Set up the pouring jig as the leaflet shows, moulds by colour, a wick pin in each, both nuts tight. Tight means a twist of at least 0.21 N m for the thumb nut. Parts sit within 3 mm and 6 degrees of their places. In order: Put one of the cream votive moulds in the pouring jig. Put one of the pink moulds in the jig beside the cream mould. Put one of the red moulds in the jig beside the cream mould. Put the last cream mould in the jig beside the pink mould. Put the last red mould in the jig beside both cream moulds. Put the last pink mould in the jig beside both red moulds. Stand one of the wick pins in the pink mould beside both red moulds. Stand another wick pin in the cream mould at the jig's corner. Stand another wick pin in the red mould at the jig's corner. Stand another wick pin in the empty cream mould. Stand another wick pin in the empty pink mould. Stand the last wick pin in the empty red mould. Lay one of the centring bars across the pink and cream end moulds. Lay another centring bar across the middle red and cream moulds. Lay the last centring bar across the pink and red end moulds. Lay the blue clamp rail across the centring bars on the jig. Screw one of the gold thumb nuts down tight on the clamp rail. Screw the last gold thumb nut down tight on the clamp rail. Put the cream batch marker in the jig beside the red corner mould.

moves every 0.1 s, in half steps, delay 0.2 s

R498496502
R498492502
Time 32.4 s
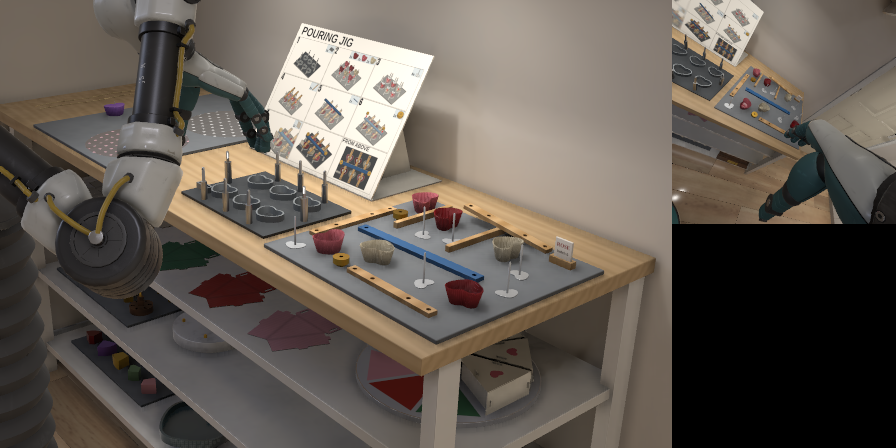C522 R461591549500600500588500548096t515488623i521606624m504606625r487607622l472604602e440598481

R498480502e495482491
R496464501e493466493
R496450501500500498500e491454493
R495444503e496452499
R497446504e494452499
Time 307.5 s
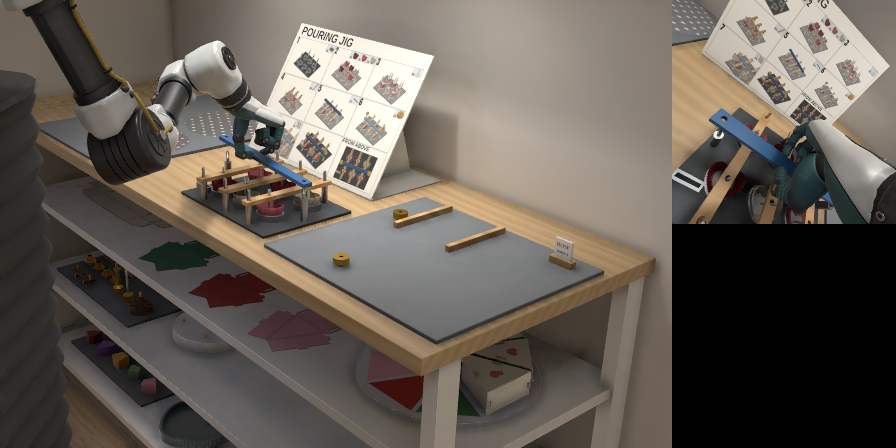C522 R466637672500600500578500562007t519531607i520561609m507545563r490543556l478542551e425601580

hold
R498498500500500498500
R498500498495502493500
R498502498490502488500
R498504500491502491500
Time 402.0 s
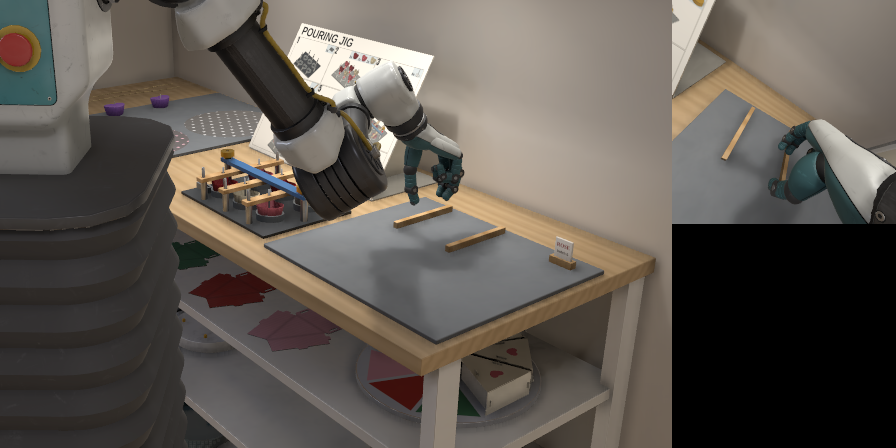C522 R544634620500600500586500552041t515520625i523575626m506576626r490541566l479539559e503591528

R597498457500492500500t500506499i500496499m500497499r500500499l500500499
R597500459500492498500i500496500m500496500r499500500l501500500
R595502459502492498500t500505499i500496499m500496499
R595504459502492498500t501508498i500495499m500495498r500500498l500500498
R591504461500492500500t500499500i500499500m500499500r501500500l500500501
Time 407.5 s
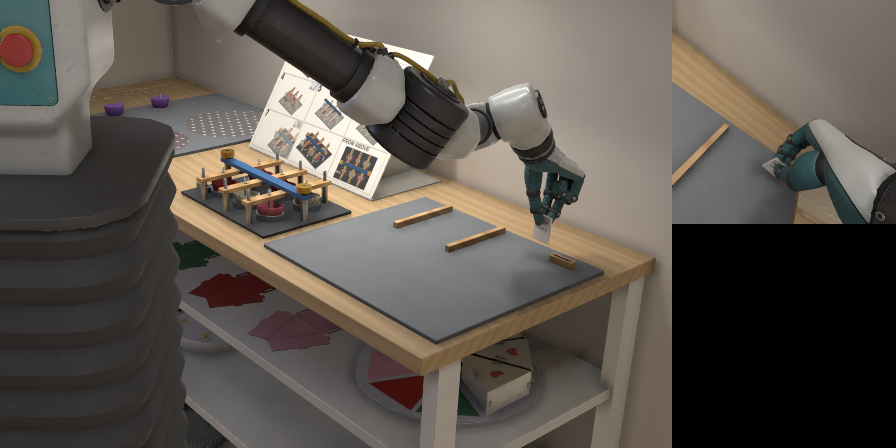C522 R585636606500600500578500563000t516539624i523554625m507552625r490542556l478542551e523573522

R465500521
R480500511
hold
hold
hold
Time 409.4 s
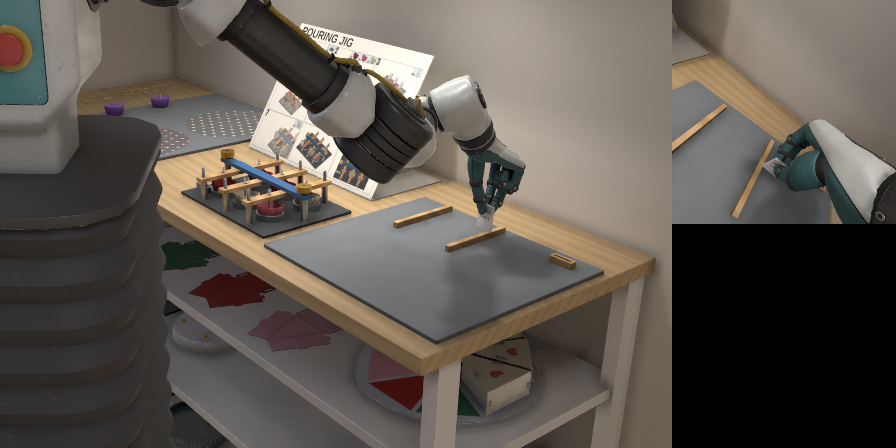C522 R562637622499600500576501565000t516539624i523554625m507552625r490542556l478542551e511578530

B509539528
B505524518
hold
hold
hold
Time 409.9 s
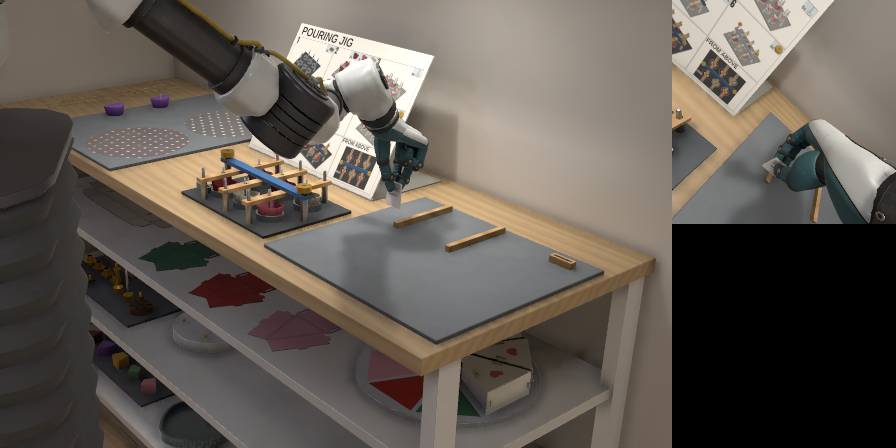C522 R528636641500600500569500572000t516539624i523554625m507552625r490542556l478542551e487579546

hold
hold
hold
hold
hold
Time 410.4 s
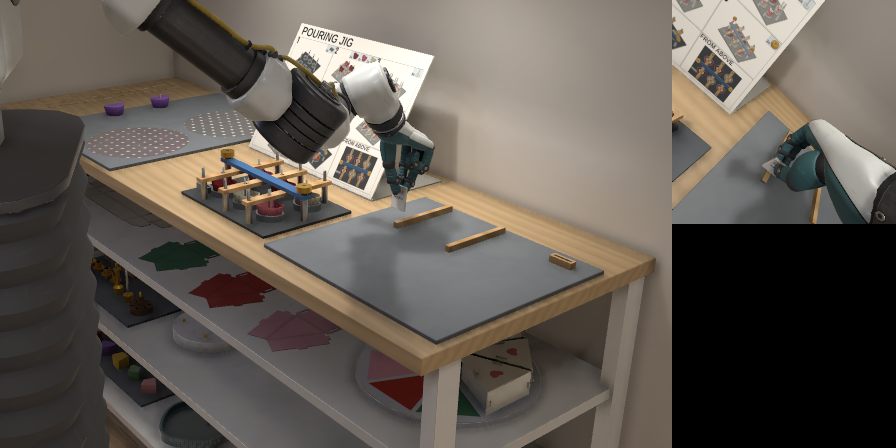C522 R530637640499600500569500572000t516539624i523554625m507552625r490542556l478542551e487579545

hold
R477486509
R446472523500502500500
R418462535
R405462541500504500500
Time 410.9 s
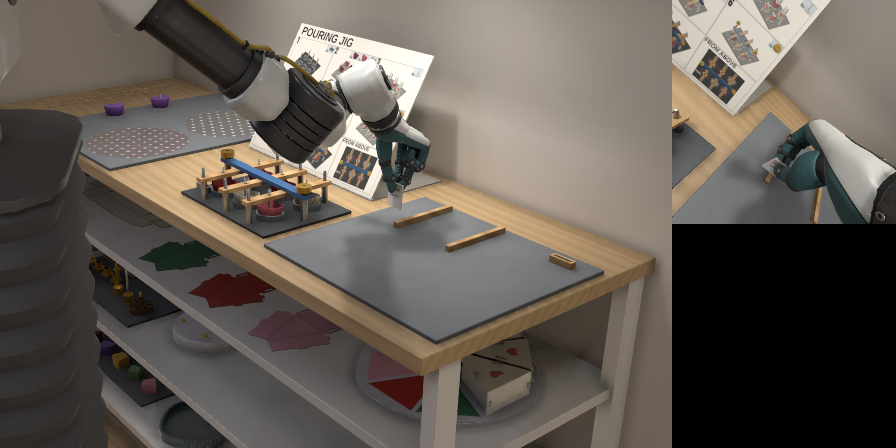C522 R527635641500600500569500572000t516539624i523554625m507552625r490542556l478542551e487579545

R398462546500504500500
R398466548500504500500
R400468546498504500500
R398470546500504500500
R396478546500504500500
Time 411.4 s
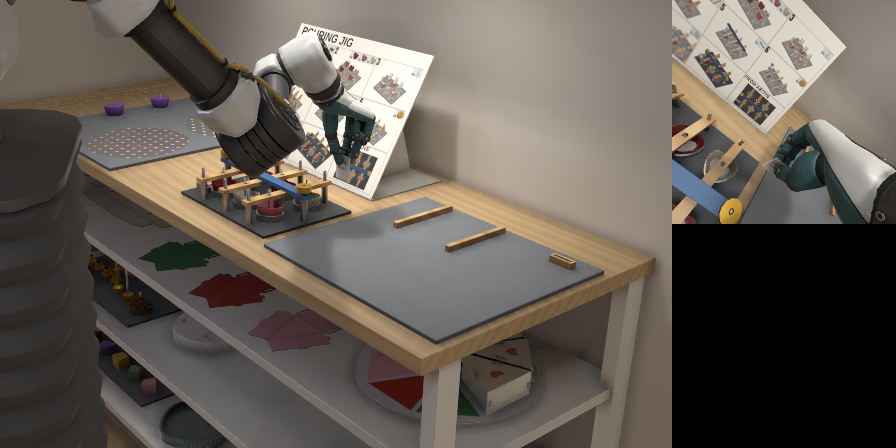C522 R503627652500600500572500570000t516539624i523554625m507552625r490542556l478542551e474587553

R394488545500504500500
R394494547500504500500
R394498547500504500500
R394500545500504500500
R396500546500504498500
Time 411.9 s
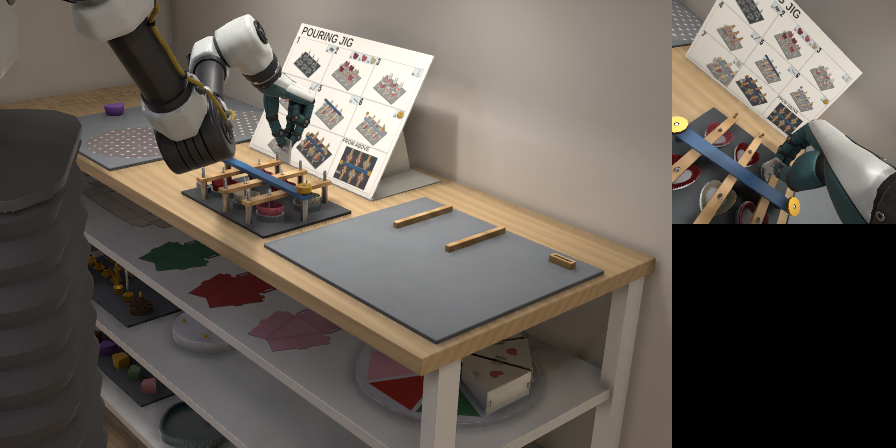C522 R477624664500600500574500567000t516539624i523554625m507552625r490542556l478542551e451592568

R394500545500504498500
R394504545500504500500
R399516544
R409530539502504500500
R435550527
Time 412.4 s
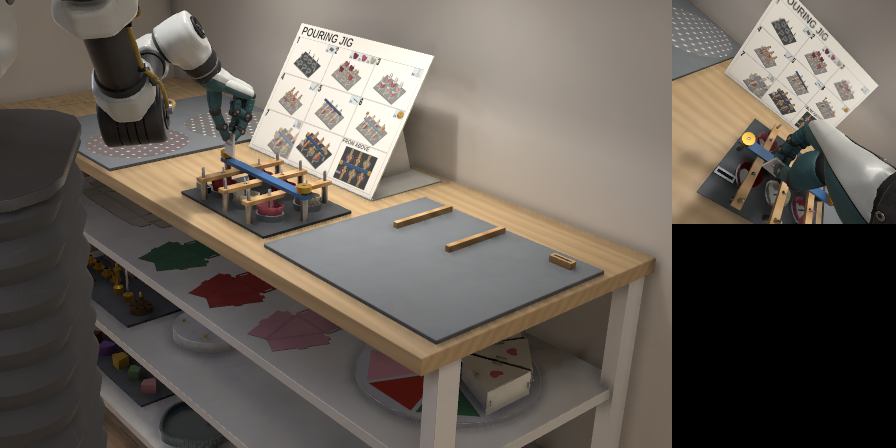C522 R450625677500600499577500564000t516539624i523554625m507552625r490542556l478542551e427588580

R464560513
R486558502
R496542499t500515494m499492496r500501499
R498522498
hold
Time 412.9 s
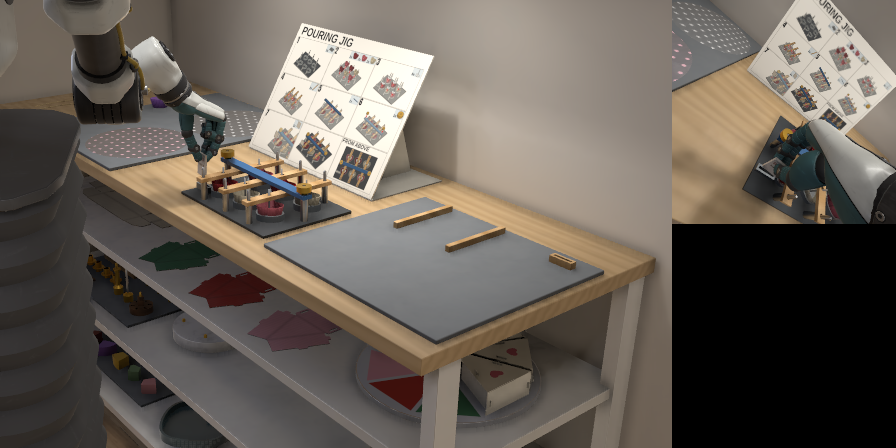C522 R438639682500600500578500563000t516539624i523554625m507552625r490542556l478542551e418582586

hold
hold
hold
R501488494506496501500
R505478491512492504500
R510474485517488507500
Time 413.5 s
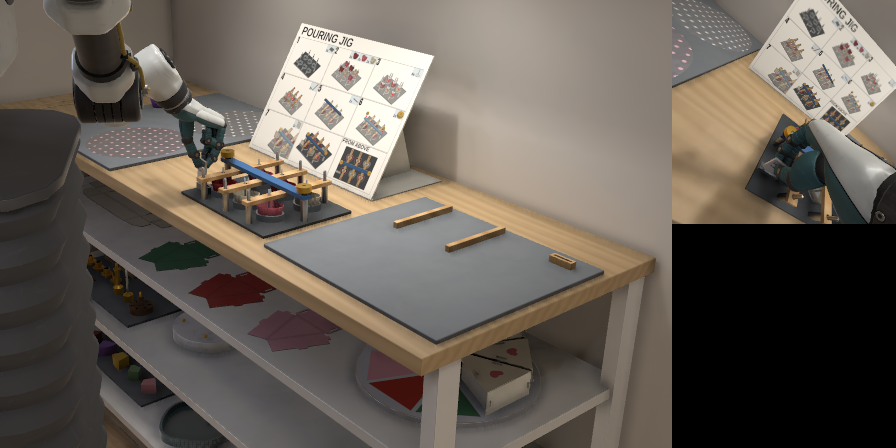C522 R438641682500600501578500563000t515539624i523554625m507552625r490543556l478542551e418582586

R510472483523486507500
R511480481525484510500
R510488483523484509500
R510504485519486509500
R506520489515490506500
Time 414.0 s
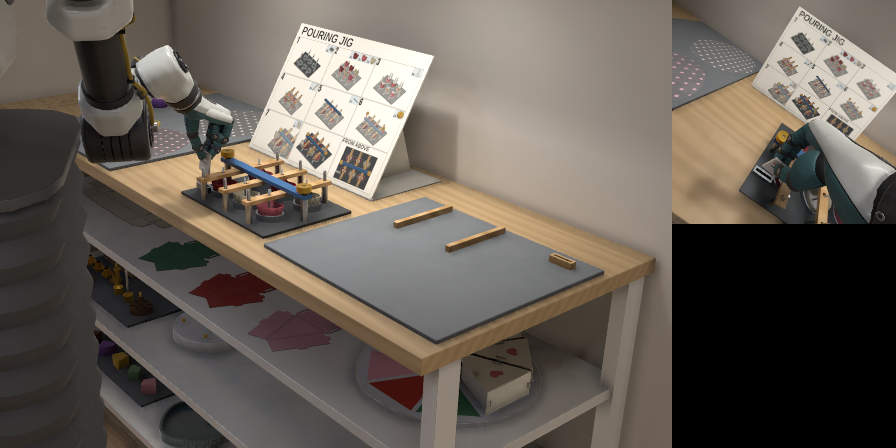C522 R440636679492598518570493571000t515539624i523554625m507552625r490543556l478542551e423593574

R503528492510494503500
R501526496504498503500
R498514498
hold
hold
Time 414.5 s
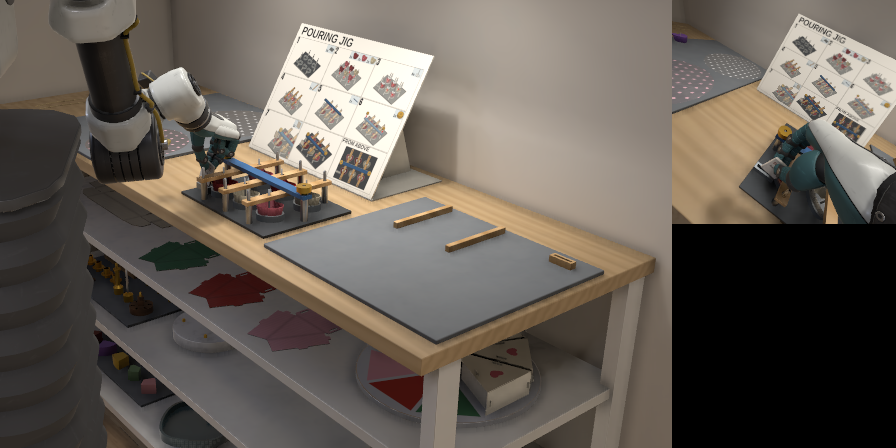C522 R442641678487596526566489575000t516539624i523554625m507552626r490543556l478542551e427598566

hold
R500498498
hold
hold
hold
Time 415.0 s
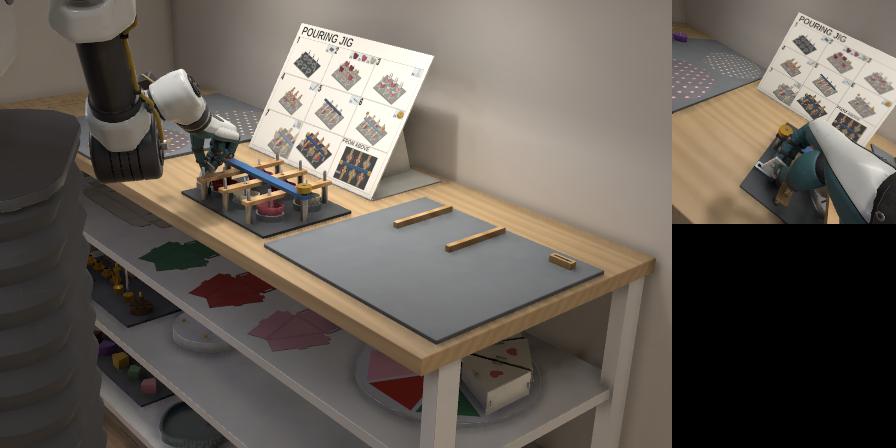C522 R442641678487596526566489575000t516540624i523554625m507552626r490543556l478542551e427598567

R498496500495500495500
R497492506484504486500
R494488511477506478500
R492484513473506476500
R493488507479504481500
hold
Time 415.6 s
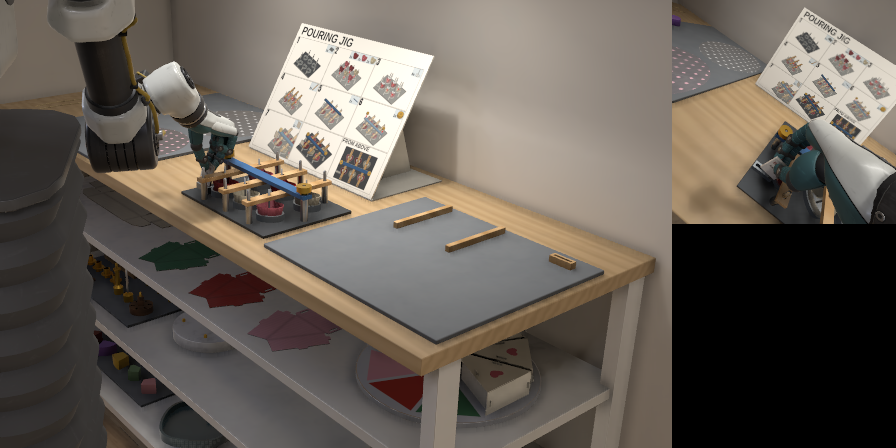C522 R442641679493598519566490574000t516540624i523555625m507552626r490543556l478542551e424594572

R498496498
hold
hold
hold
hold
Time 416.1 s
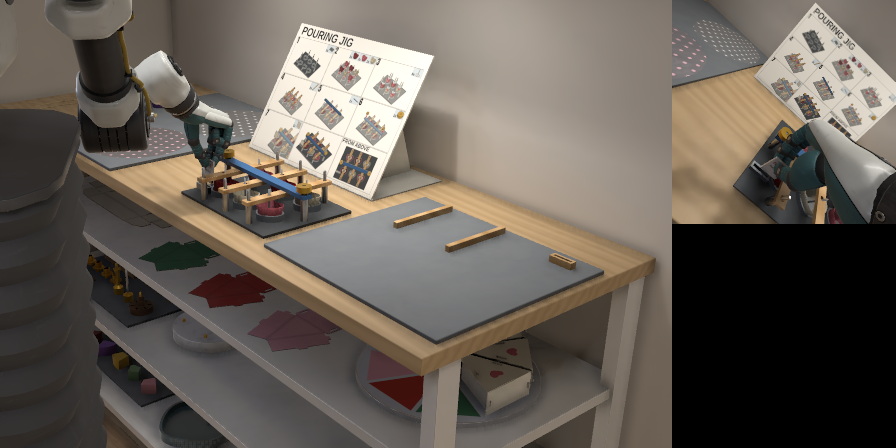C522 R441640680504600507567492574000t516540624i523555625m507552626r490543556l478542551e421590577

hold
hold
R496494497
R496492497
R496492499498502500500
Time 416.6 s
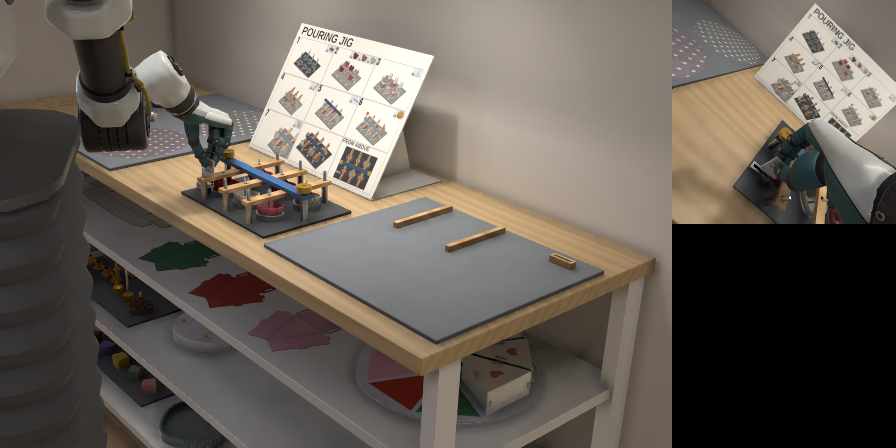C522 R441640680503600508567492574000t516540624i523555625m507552626r490543556l478542551e421590577

R493494503494502497500
R491496507491504495500
R489498508489504492500
R489500508491504493500
R489500508491504495500
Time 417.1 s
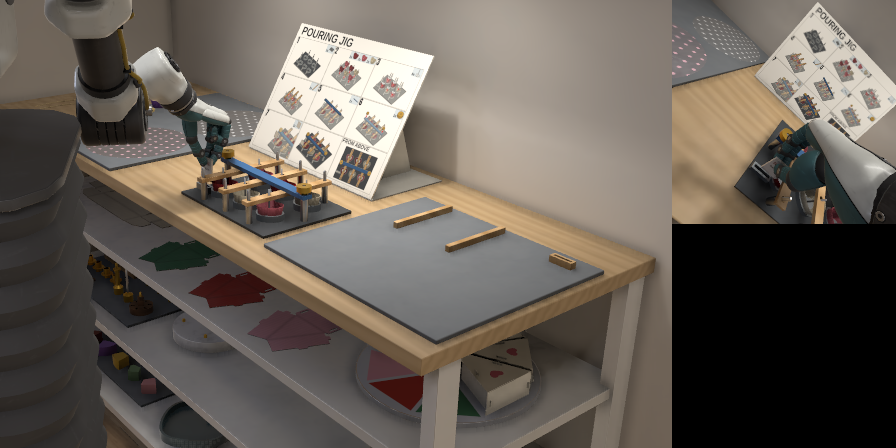C522 R440639681505600504568494573000t516540624i523555625m507552626r490543556l478542551e419587580

R489498506493504495500
hold
R496498497498500498500
hold
R498498498
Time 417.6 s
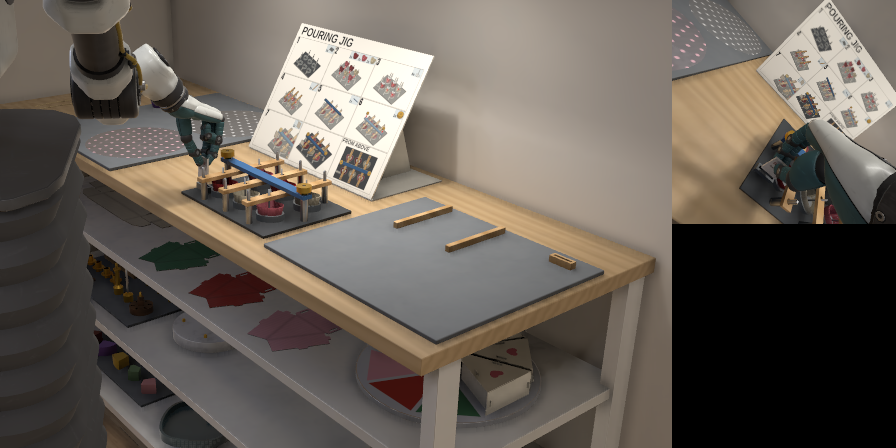C522 R438640683510599496570495571000t516540624i523555625m507552626r490543556l478542551e416580587

R498500498
R498500498t499514495m498491495
R498500498
hold
Rt500514495m500492496
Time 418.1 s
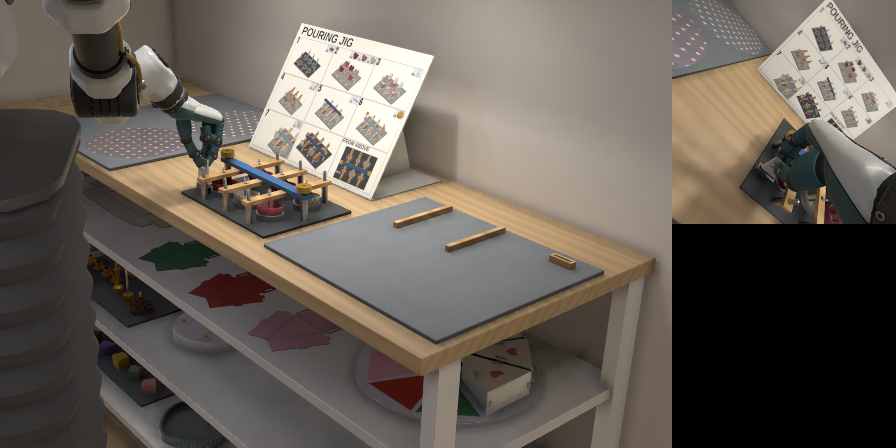C522 R438641683510599496570495571000t515540624i523555625m507552626r490543556l478542551e416580587

hold
hold
hold
hold
R501498496
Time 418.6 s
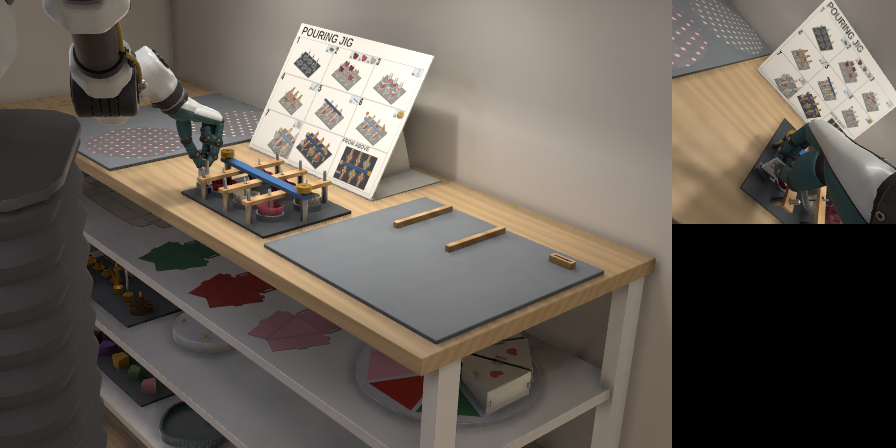C522 R438641683510599496570495571000t515539624i523554625m506553626r490543556l478542551e416580587

hold
hold
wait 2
R496496499502500502500
hold
R498496500504500503500
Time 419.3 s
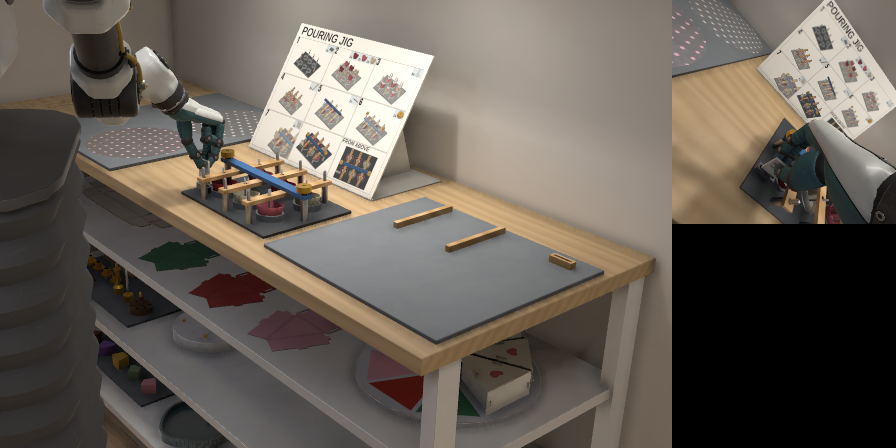C522 R439641683510599496570496571000t515539624i523554625m506553626r490543556l478542551e417580587

hold
R501500496504500503500
R501502496506500503500
R503506492507500505500
R503504492509500507500
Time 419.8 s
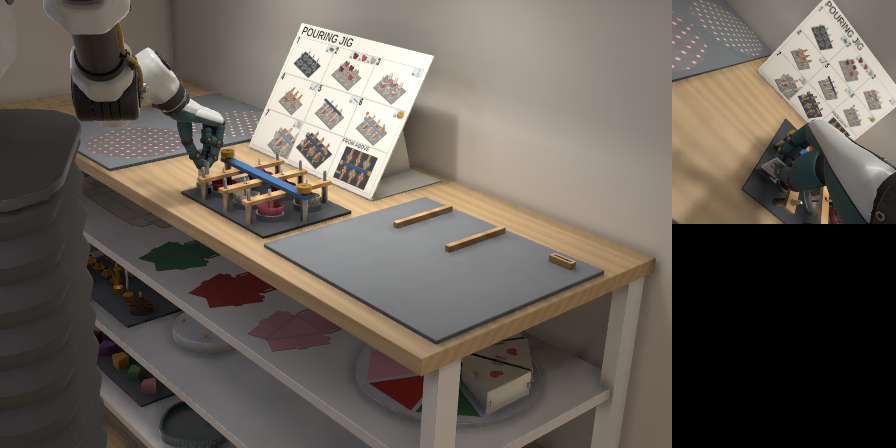C522 R439642683508600499570495571000t515539624i523554625m506553626r490543556l478542551e417581586

R503506490509500507500
R501508492507500505500
R498496500500500500500
R496494501496500497500
hold
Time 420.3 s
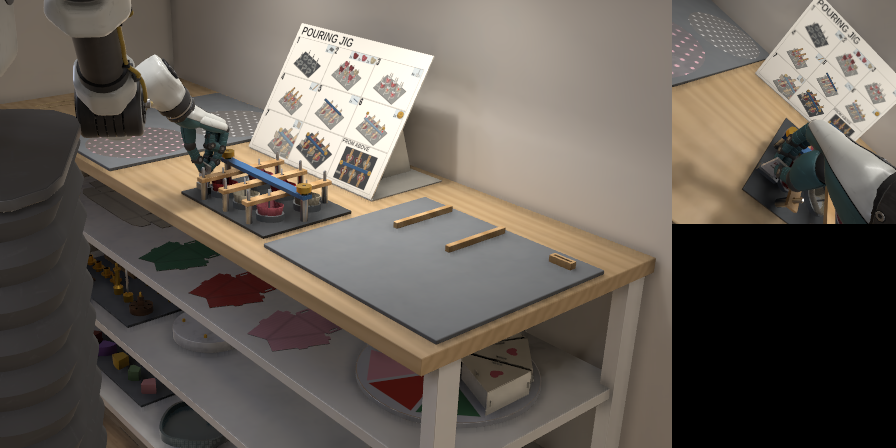C522 R439643682503600506571494571000t515539624i523554625m506553626r490543556l478542551e419586582

hold
hold
hold
hold
R498500498
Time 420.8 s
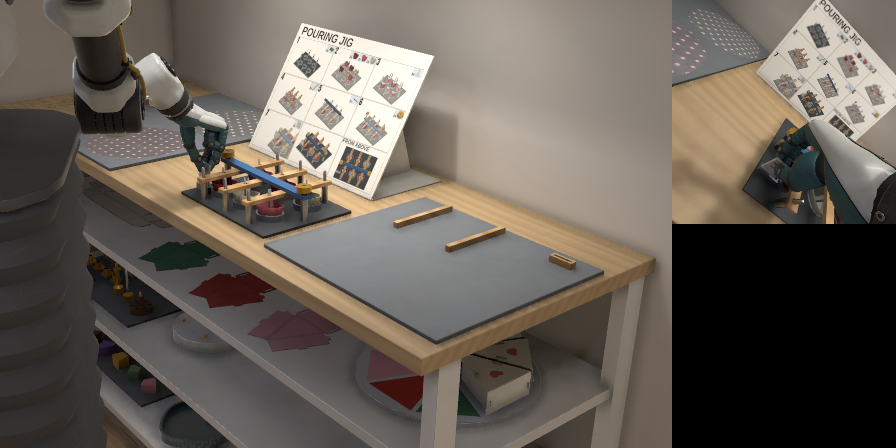C522 R439643682504600504571494571000t515539624i523554625m506553626r490543556l478542551e419585583

R499506496502500502500
R499508494504500503500
R498496498500500500500
Rt502514495
hold
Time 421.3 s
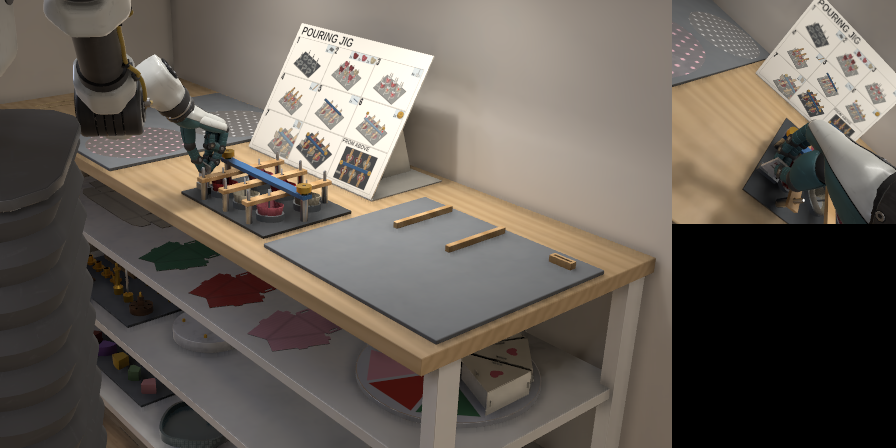C522 R439643682503600505571494571000t514539624i523554625m506553626r490543556l478542551e419586582

hold
hold
hold
hold
R498496498
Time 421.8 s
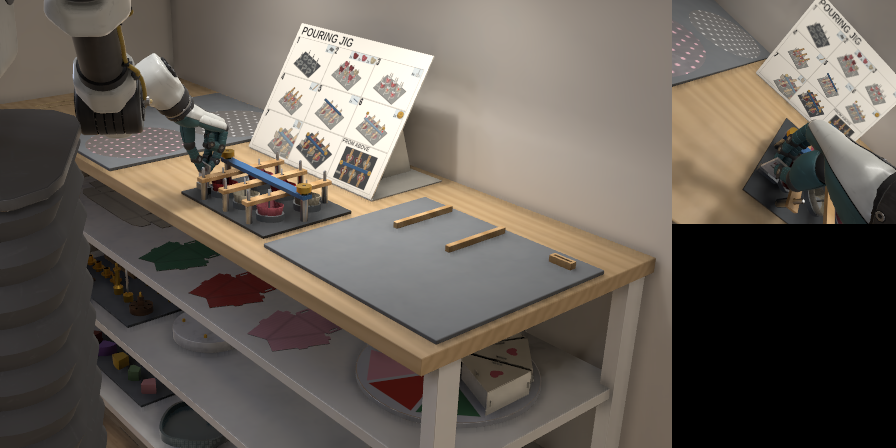C522 R439643682504600504571494571000t515539624i523554625m506553626r490543556l478542551e419585583

R499496496
R501496494
R501496492
hold
R501496496498500500500
hold
